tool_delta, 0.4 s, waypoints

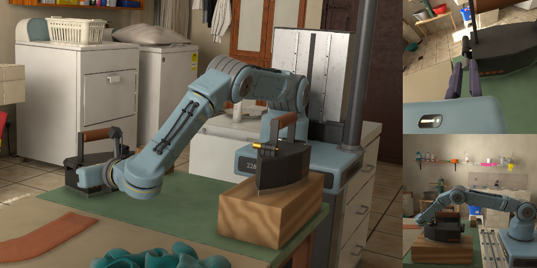R -244 390 1259, -73 17 67, 68 -1 74, 13. Base. Camera 467, 1 22 97, 100 -6 0

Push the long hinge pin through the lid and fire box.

R500500500500500500510 B500500500
